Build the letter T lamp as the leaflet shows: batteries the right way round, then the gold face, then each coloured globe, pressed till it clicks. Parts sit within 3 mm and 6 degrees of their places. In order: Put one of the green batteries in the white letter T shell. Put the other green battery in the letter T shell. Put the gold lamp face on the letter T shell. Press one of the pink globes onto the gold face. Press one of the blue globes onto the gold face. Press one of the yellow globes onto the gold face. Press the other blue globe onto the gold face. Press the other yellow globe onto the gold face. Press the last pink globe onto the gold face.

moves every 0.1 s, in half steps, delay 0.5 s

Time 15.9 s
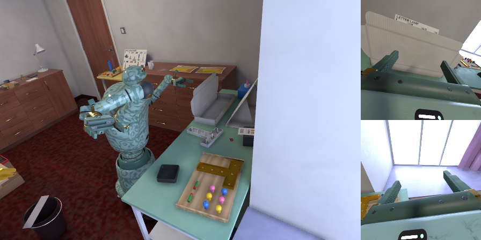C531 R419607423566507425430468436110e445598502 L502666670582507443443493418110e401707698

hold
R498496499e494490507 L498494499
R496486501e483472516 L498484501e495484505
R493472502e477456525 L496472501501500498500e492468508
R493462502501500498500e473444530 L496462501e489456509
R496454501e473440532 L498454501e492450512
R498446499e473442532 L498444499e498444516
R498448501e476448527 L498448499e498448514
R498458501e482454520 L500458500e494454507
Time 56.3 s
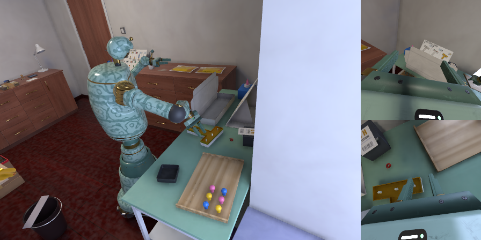C531 R514693517551576460437501422040e478623470 L466621697598508484484493401110e353654685

R491502390
R491502390497500497500
R491500390497500497500
R490502392497500497500
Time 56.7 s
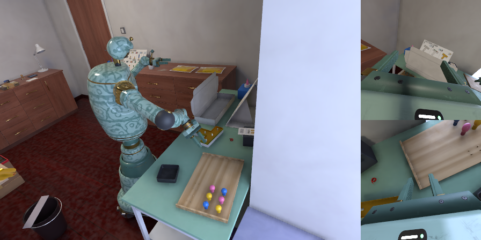C531 R511694493552574458437500422040e463618453 L466621697598508484484493401110e353654685

R492506390
R496514393499500496500
R500520401499500496500
R507526427499500498500
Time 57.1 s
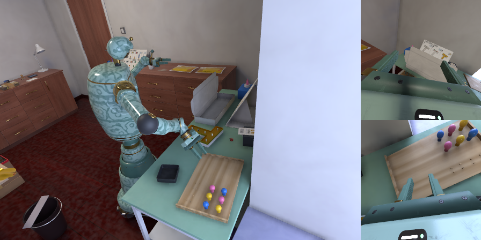C531 R509694469554572457437500422040e446612442 L466621697598508484484493401110e353654685

R511526459
R506518485
hold
R500498500
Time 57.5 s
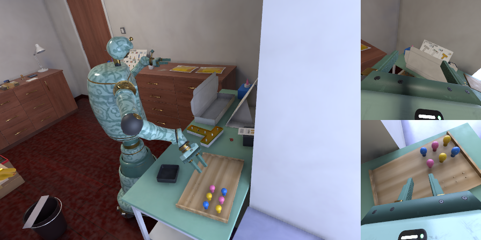C531 R507697445555571456437500422040e435608438 L465621697598508484484493401110e353654685

hold
R502502499
R512514493
R523526483
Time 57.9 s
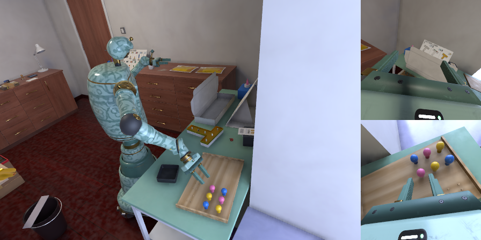C531 R509702437556570455437500422040e437609438 L466621697598508484485493401110e353654685

R531534477
R531536477
R523528483
R513516489
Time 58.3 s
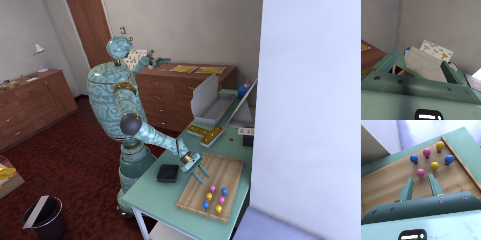C531 R509702437556570455437500422040e438609438 L466621697598508484484493401110e353654685

R505506495500498500500
hold
hold
R500500500500500500460
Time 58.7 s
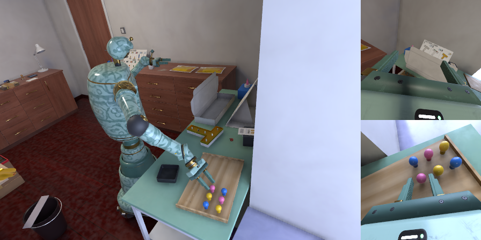C531 R516709432556570455437500422040e445614441 L466621697598508484485493401110e353654685

hold
hold
hold
hold
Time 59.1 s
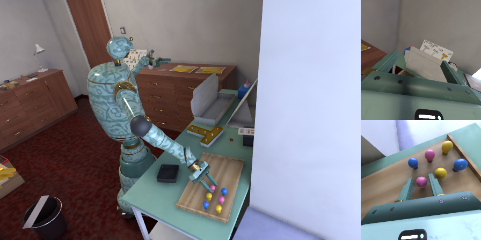C531 R517711431556570456438500422040e445614442 L466621697598508484485493401110e353654685

hold
R499476502
R500454506
R501438527500496500500
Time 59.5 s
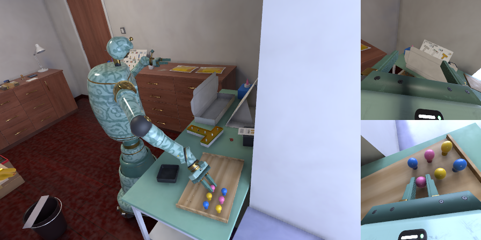C531 R517711431556570456438500422025e446614442 L466621697598508484485493401110e353654685

R505436551500490500500
R508452577500486500500
R509474596500482500500
R510490606500480500500
R510496606500480500500
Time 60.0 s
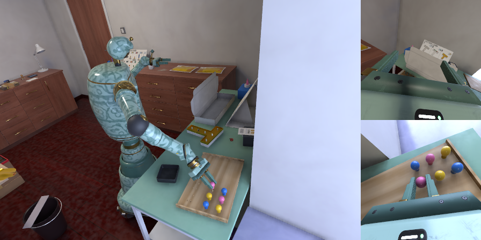C531 R517703434556570456439500421025e441611440 L465621697598508484485493401110e353654685

R510500606501478498500
R509500606501478498500e544514520
R509500606500480500500
R510498606500480500500
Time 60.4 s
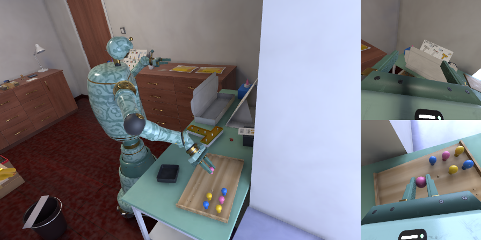C531 R519696453561570464449500414025e442610440 L466621697598508484485493401110e353654685

R509504606500480500500
R509502606500480500500
R508500608502478501500
R508500608502478501500
